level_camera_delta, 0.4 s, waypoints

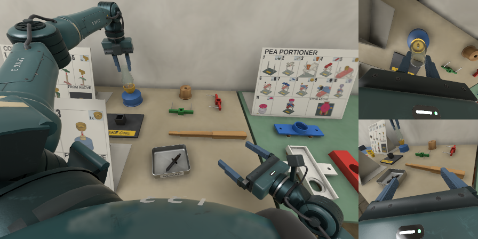R 175 404 245, -53 24 81, 84 0 55, 110. L -248 325 641, -1 100 0, 99 1 16, 35. Base. Head 32 46. Camera 513, 0 72 70, 100 0 0

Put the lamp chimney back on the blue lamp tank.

R500500500 L500501500500500500523 B500500500 E499500
